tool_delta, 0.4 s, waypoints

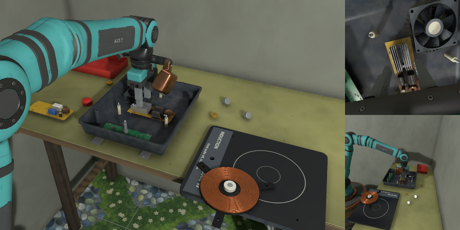R -84 586 878, 0 100 0, 38 0 92, 46. Base. Camera 639, 1 59 80, 100 -1 0

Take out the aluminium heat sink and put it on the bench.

R499500529499499498500 B500500500
